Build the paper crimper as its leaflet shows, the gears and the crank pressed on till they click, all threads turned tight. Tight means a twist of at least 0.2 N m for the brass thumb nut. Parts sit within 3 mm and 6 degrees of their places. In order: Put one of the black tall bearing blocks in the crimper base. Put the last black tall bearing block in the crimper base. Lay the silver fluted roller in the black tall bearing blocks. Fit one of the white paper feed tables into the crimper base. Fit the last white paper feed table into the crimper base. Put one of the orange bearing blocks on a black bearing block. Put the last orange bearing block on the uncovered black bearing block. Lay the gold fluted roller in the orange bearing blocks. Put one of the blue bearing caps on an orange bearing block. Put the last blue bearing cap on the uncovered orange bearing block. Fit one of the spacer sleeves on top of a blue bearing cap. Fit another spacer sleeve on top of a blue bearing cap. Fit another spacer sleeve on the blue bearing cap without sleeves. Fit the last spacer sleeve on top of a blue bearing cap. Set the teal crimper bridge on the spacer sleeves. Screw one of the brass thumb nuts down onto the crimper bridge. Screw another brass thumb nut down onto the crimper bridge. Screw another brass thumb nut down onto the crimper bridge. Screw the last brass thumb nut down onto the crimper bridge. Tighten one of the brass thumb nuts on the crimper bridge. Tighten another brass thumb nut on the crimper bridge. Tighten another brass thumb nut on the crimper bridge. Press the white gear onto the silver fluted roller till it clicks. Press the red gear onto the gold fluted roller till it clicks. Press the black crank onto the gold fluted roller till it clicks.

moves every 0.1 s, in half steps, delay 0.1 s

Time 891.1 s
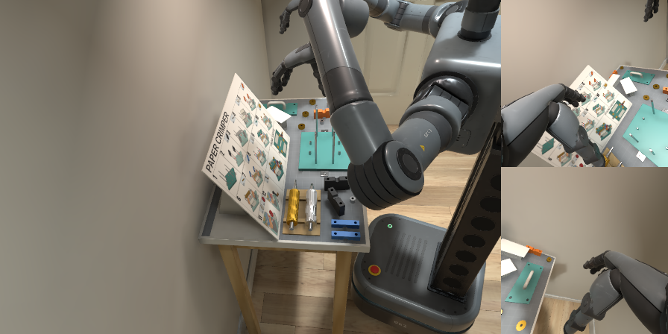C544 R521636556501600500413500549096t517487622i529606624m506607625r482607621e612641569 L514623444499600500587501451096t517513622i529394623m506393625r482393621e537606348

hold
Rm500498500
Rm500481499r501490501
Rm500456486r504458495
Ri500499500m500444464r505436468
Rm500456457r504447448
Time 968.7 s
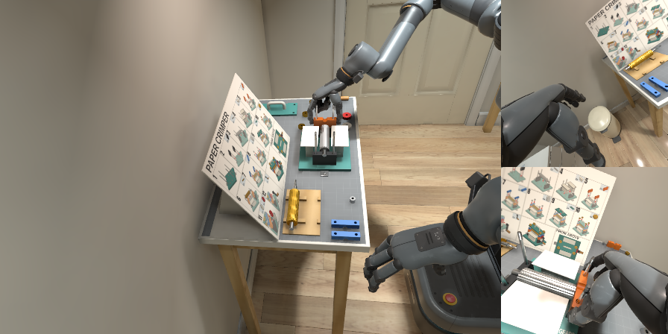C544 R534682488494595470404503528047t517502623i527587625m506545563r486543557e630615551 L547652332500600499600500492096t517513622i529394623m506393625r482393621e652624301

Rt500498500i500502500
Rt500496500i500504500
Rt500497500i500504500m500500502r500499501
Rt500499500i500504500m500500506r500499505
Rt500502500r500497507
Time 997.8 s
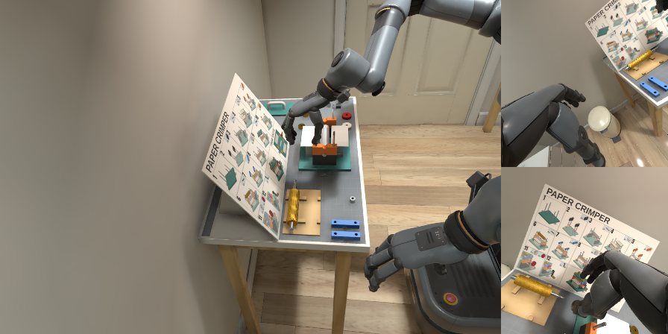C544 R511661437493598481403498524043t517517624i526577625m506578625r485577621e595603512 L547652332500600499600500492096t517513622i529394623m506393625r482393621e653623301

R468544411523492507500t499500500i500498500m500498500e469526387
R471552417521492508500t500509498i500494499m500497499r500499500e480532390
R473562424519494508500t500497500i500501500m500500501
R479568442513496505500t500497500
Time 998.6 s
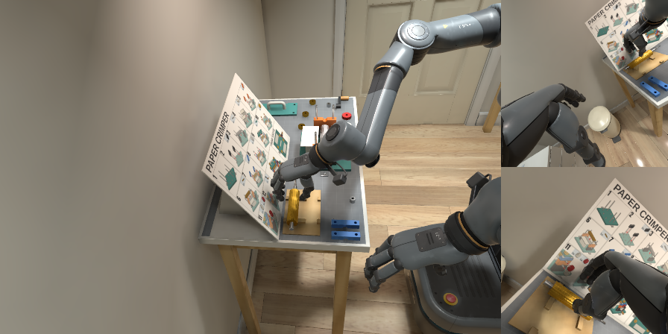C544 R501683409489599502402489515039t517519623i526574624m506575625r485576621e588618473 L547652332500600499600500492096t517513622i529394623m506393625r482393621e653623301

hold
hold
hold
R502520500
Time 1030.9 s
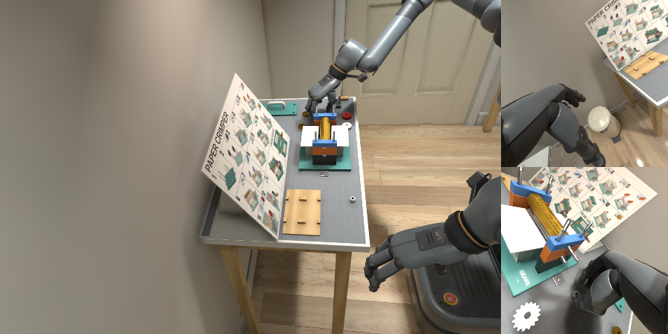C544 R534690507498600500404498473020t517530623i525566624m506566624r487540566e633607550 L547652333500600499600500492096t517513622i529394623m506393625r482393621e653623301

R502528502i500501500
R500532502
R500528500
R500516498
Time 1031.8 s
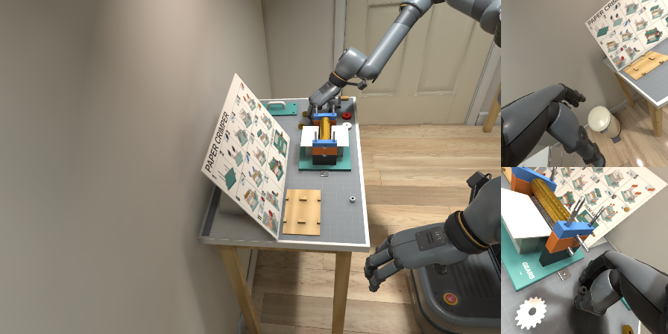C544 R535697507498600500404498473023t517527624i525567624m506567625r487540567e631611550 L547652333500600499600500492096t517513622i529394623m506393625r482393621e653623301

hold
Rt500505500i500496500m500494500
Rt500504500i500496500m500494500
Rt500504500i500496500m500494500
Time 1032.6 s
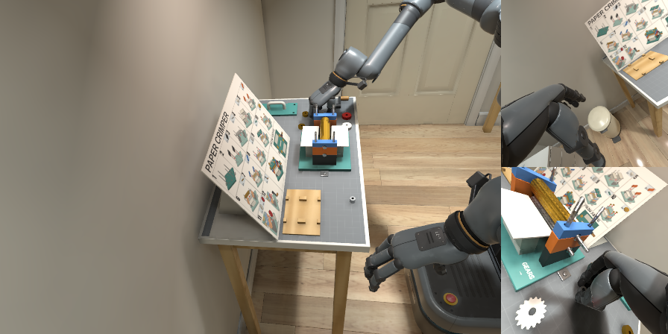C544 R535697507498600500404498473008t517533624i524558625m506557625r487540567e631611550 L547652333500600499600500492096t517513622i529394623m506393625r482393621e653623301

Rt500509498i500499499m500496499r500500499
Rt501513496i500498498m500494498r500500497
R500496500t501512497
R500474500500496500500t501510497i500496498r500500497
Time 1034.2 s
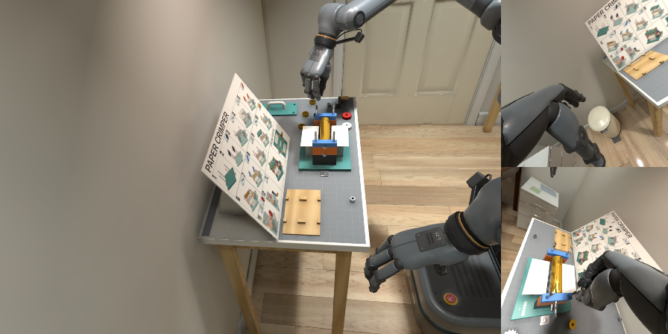C544 R528659487499600499436498423004t517536623i524557625m506556625r487542556e623599543 L547652332500600499600500492096t517513622i529394623m506393625r482393621e653623301

R500510498500498500500
hold
hold
R498504502498500502500
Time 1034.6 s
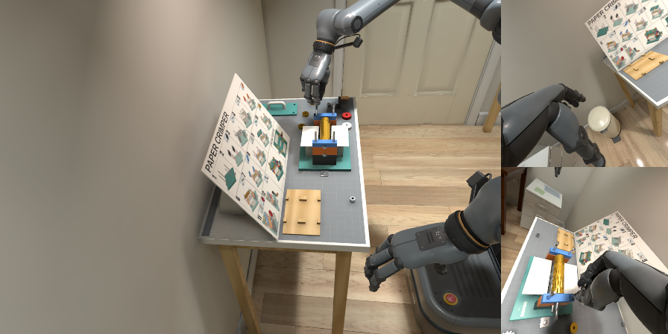C544 R528661486499600499437498422004t517536623i524557625m506556625r487542556e622599543 L547652333500600499600500492096t517513622i529394623m506393625r482393621e653623301

R498508504497500506500
R500510504
R502510502
R500510500
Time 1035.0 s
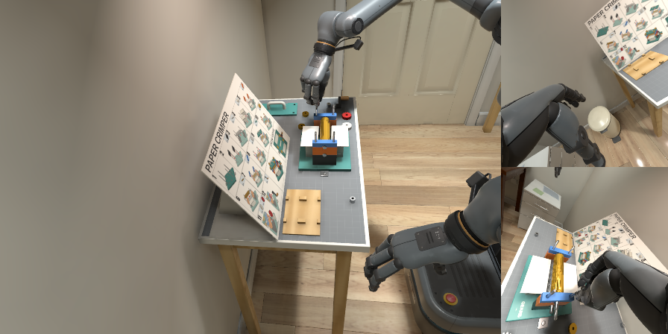C544 R528662487496600497437495422004t517536623i524557625m506556625r487542556e623600544 L547652333500600499600500492096t517513622i529394623m506393625r482393621e653623301

R500510498
R500506500
hold
hold
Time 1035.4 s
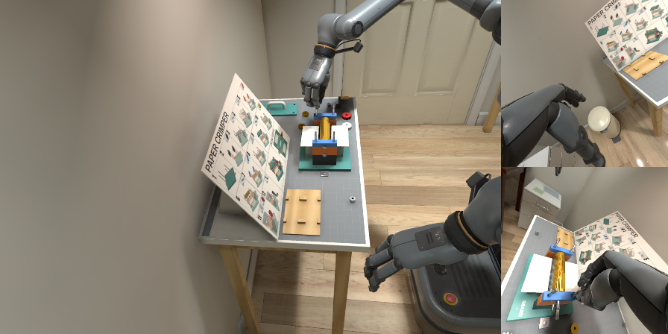C544 R528664487496600497437495422004t517536623i524557625m506556625r487542556e623601544 L547652333500600499600500492096t517513622i529394623m506393625r482393621e653623301

hold
R500516500
R500530500500500502500
R500534500e496504498
R500528500
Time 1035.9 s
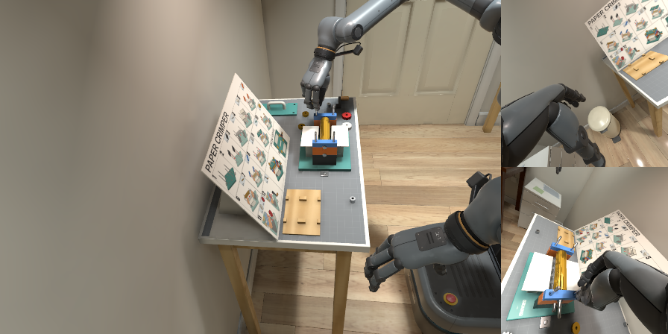C544 R528668487495600498437495422004t517536623i524557625m506556625r487542556e622602544 L547652333500600499600500492096t517513622i529394623m506393625r482393621e653623301

R500518500
R500514500
hold
hold
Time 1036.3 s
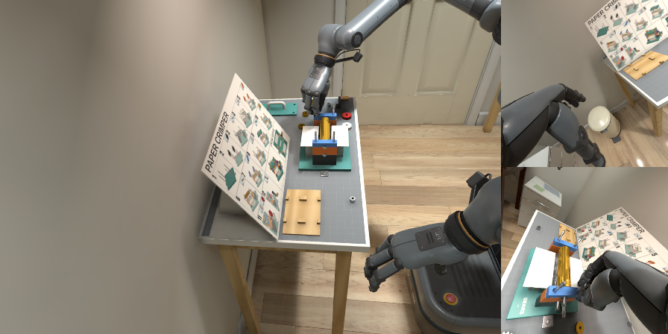C544 R527672487495600498437495422004t517536623i524557625m506556625r487542556e622602544 L547652332500600499600500492096t517513622i529394623m506393625r482393621e653623301

Rt500509497i500495498m500495497r500501500
Rt500503499i500498499m500498499r500501500
Rt500499500i500501500m500501500r500499500
Rt500499500i500502500m500501500r500499500
Rt500498500i500502500m500502500
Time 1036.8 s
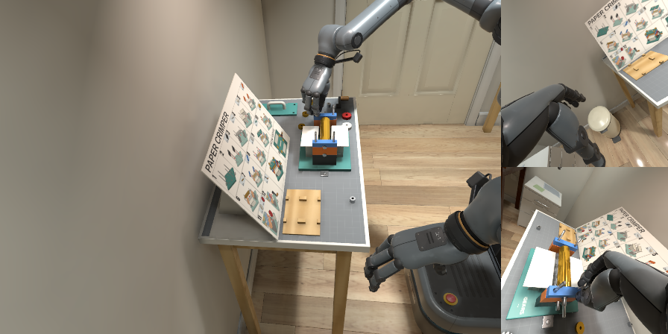C544 R527672487495600498437495422006t517534624i524558624m506557625r486543556e622602544 L547652332500600499600500492096t517513622i529394623m506393625r482393621e653623301

Rt500498500i500503500m500502500
Rt500495500i501506500m500507500r500500502
Rt500493500i501508500m500510500r500499505
Rt500495500i501506500m500508500r500498506
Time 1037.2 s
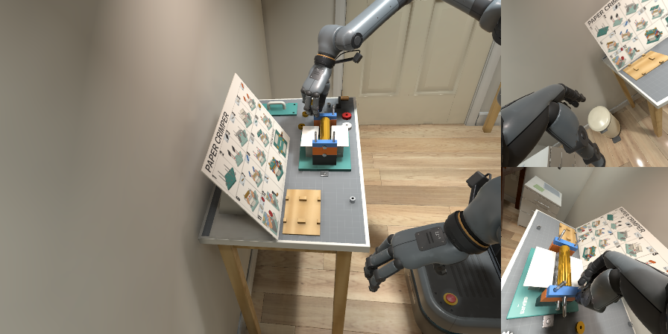C544 R527672487495600498437495422015t517531624i525563624m506562625r487542557e622602544 L547652333500600499600500492096t517513622i529394623m506393625r482393621e653623301

Rm500504500r500498506
R500500500r500500505
Rr500500504
R500496500
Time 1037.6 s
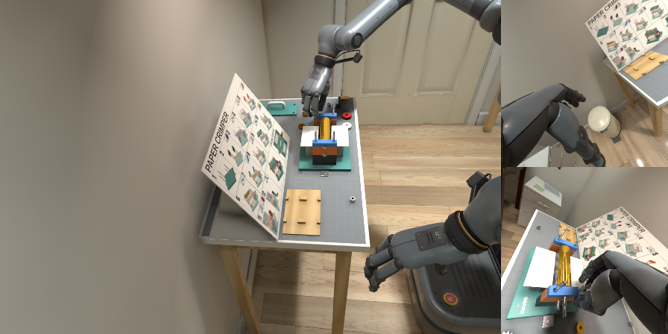C544 R527672487495600498437495422024t517527624i525567624m506567625r487540564e622602544 L547652333500600499600500492096t517513622i529394623m506393625r482393621e653623301

R500478500
R500456502r500500501
R503446506
R506450513
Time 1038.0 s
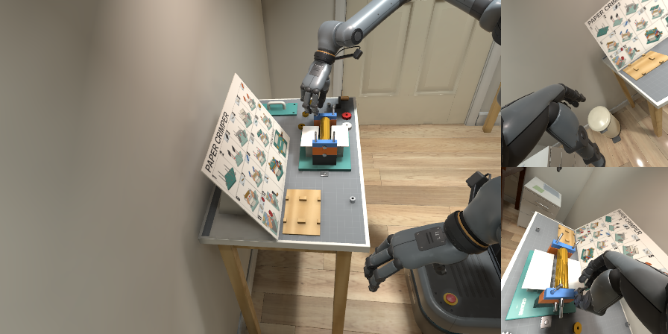C544 R527667487495600498437495422024t517527624i525567624m506567625r487540566e623601544 L547652333500600499600500492096t517513622i529394623m506393625r482393621e653623301

R512470535
R521496560
R529522575e543502521
R531540583e545506521
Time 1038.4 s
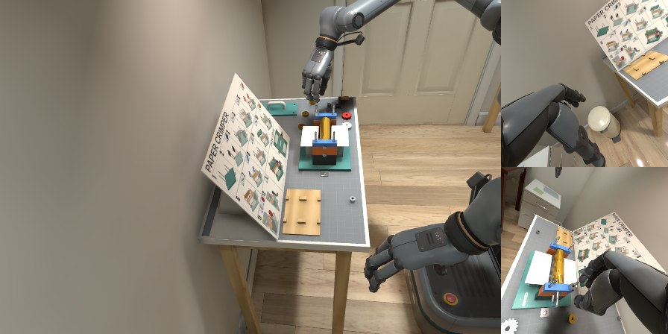C544 R530661494495600498437495422024t517527624i525567624m506567625r487540567e628600546 L547652332500600500600500492096t517513622i529394623m506393625r482393621e653623301

R531552581500494498500e532512517
R531560577502488498500
R528562573502484496500
R526564574502484496500
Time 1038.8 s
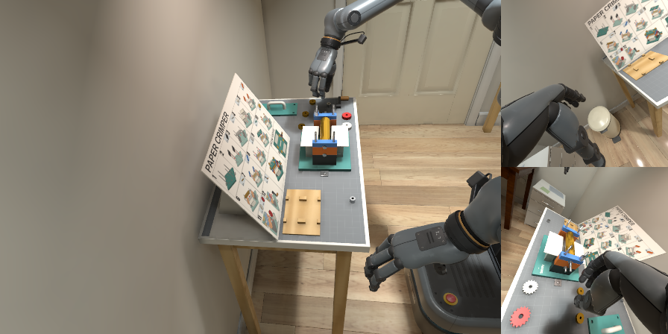C544 R537671512495600498441495420024t517527624i525567624m506567625r487540567e635602550 L547652333500600499600500491096t517513622i529394623m506393625r482393621e653623301

R526564570502484496500
R525564564502488496500
R518552550502492498500
R512536535
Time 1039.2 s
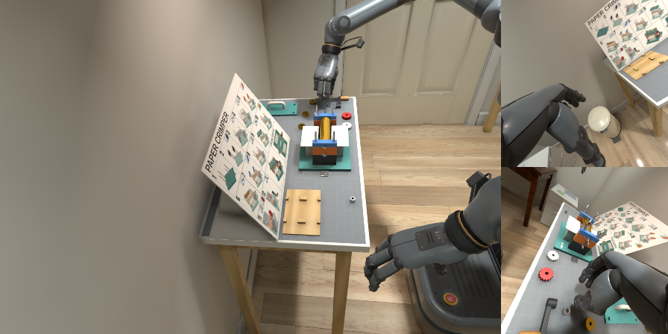C544 R543687528499600498450498413024t517527624i525567624m506567625r487540567e635609552 L547652333500600499600500492096t517513622i529394623m506393625r482393621e653623301

R508518517500500500500
R503506506
hold
hold
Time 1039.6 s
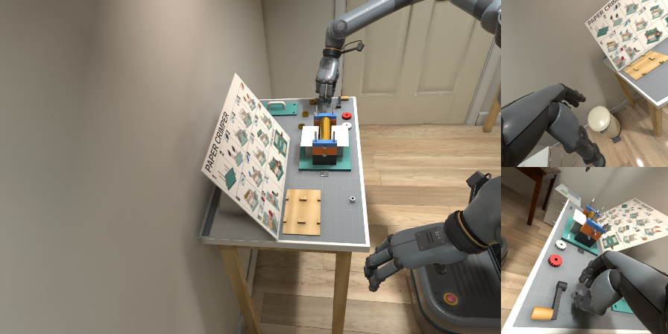C544 R545690532499600498451498413024t517527624i525567624m506567625r487540567e636610552 L547652333500600499600500492096t517513622i529394623m506393625r482393621e653623301

R500514500
R500530498
R500534498
R500526500
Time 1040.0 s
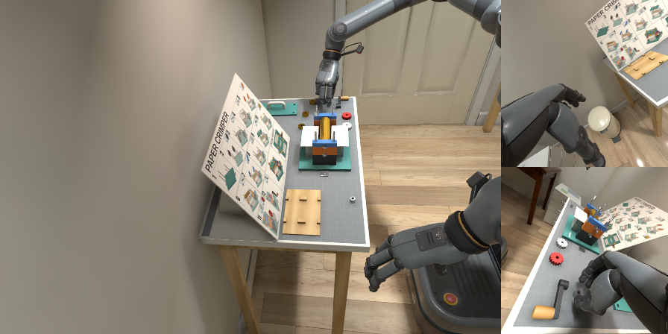C544 R544694531499600498451498413024t517527624i525567624m506567625r487540567e634612552 L547652333500600499600500492096t517513622i529394623m506393625r482393621e653623301

R500516500e494498497
Re494494497
hold
hold
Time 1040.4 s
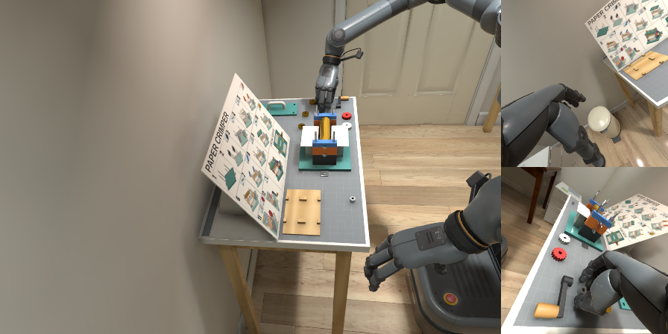C544 R544697531499600498451498413024t517527624i525567624m506567625r487540567e633612551 L547652333500600499600500492096t517513622i529394623m506393625r482393621e653623301

Rt500503500i500498500m500496499
Rt500505500i500496500m500494499
Rt500505500m500494500
Rt500505500i500496500m500495500
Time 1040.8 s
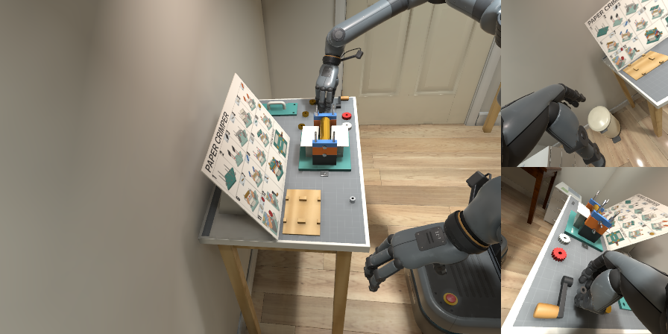C544 R544697531499600498451498413016t517531624i525564624m506562624r487540567e633612551 L547652333500600499600500492096t517513622i529394623m506393625r482393621e653623301

Rt500504500i500496500m500495500
Rt500504500i500496500m500495500
Rt500505500i500495500m500495500
Rt500503500i500495500m500497500
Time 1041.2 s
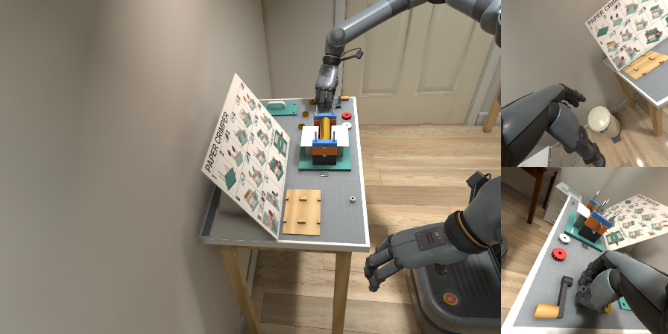C544 R544697531499600498451498413008t517534624i525560625m506558625r487540567e633612551 L547652333500600499600500492096t517513622i529394623m506393625r482393621e653623301

Rt500499500i500497500m500501500
Rt500506498m500497498r500500499
Rt501511496i500497498m500495497r500500497
Rm500495498
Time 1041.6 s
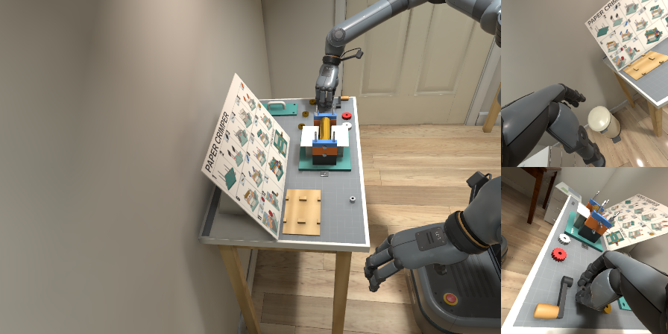C544 R544697531499600498451498413007t517534624i525559625m506557625r487540566e633612551 L547652333500600499600500492096t517513622i529394623m506393625r482393621e653623301

R502496500i500496498m500495498r500500497
R500474498r500500497
R499446494r500500497
R497424476500498500500r500500497
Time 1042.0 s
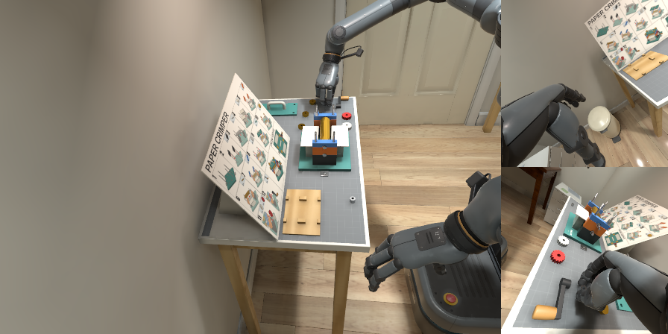C544 R544692531499600498451498413005t517536623i525559624m506557624r487540562e635610552 L547652333500600499600500492096t517513622i529394623m506393625r482393621e653623301

R497412456500494500500
R495412438500494500500r500500497
R494418426500494500500
R493426418500494500500
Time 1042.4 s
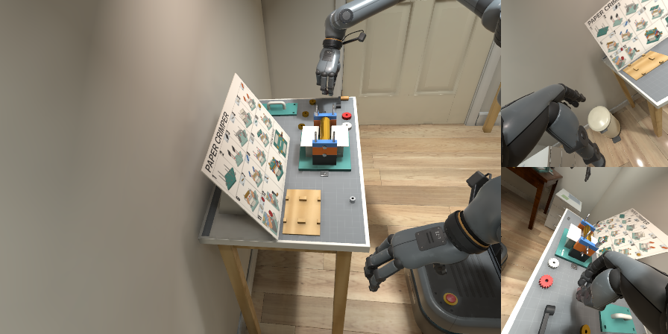C544 R544675520499600498454498411005t517536623i525559624m506557624r487540559e637606552 L547652333500600499600500492096t517513622i529394623m506393625r482393621e653623301

R492432414500494500500i500495499r500501499e487476489
R492438408e478476486
R491446404500496500500e474482485
R492462406498494500500r500501499e468490483
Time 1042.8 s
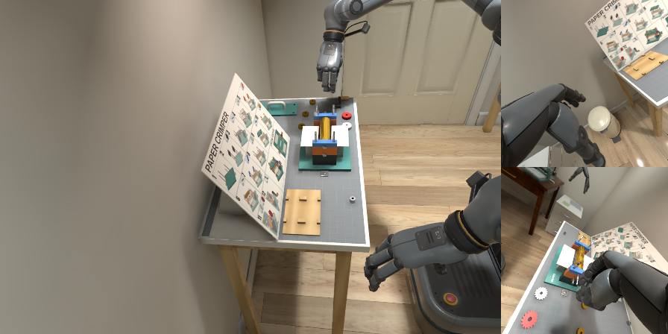C544 R542661501499600498457498410005t517536623i525559625m506557624r487541558e635601550 L547652333500600499600500492096t517513622i529394623m506393625r482393621e653623301

R493478416e468492483
R495504440
R498526466
R498522486
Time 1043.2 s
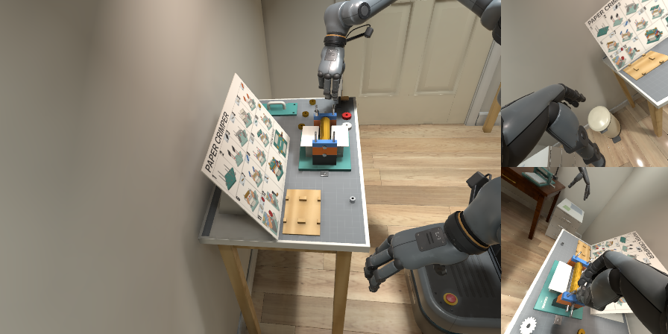C544 R540659485499600498459498409005t517536623i525559625m506557624r487542557e628599546 L547652332500600499600500492096t517513622i529394623m506393625r482393621e653623301

hold
R500500500
hold
R500502500
R502506504498500502500
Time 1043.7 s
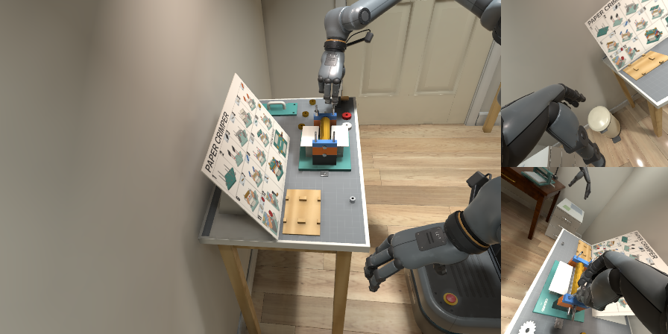C544 R540661484499600498459497409005t517536623i525559625m506557624r487542557e627600546 L547652332500600499600500492096t517513622i529394623m506393625r482393621e653623301

R503508506496500504500
R502508504496500502500
R500508502
R500510500
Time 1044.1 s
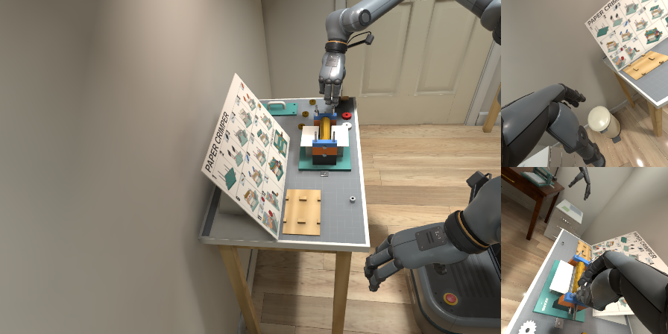C544 R540662485497600496459495409005t517536623i525559625m506557624r487542557e628601547 L547652333500600499600500492096t517513622i529394623m506393625r482393621e653623301

R500510500
hold
hold
hold
R500516500498500500500
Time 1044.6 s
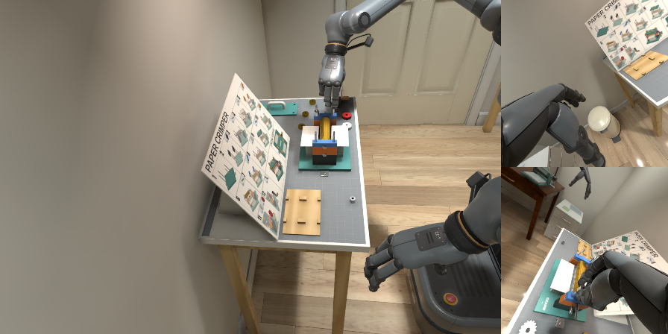C544 R540664485497600496459495409005t517536623i525559625m506557624r487542557e628601547 L547652333500600499600500492096t517513622i529394623m506393625r482393621e653623301

R500532502
R500534502498500500500
R500526500498500502500
R500520500
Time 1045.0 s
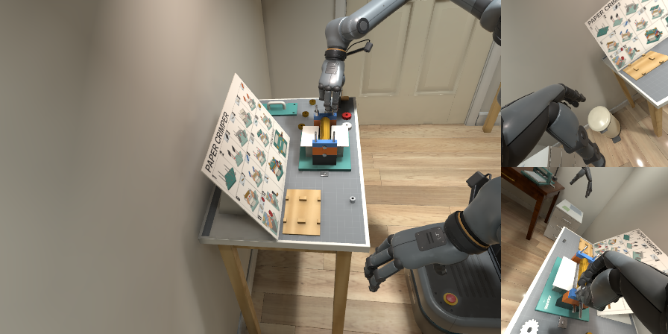C544 R540670485497600494459493409005t517536623i525559625m506557624r487542557e628604547 L547652333500600499600500492096t517513622i529394623m506393625r482393621e653623301

R500514500t500508498i500494498r500501500
R500508500
hold
Rt500510497m500495498
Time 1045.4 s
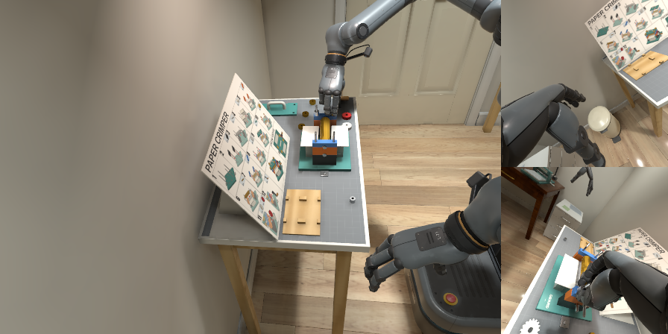C544 R540672485496600494459493409005t517536623i525559625m506556624r486542557e627604547 L547652332500600499600500492096t517513622i529394623m506393625r482393621e653623301

Rt501511497i500494498m500494498
Rt501509497i500495498m500495498
Rt500503499i500498499m500498499
Rt500499500i500501500m500501500
Rt500498500i500502500m500502500
Rt500498500i500502500m500502500
Rt500498500i500503500m500503500
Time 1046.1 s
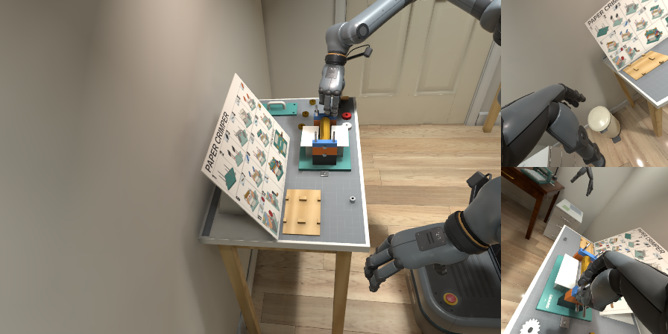C544 R540672485496600494459493409008t517534624i525560624m506558625r486543557e627604547 L547652332500600499600500492096t517513622i529394623m506393625r482393621e653623301

Rt500495500i501506500m500507500r500499501
Rt500493500i501506500m500508500r500499505
hold
Rr500499505
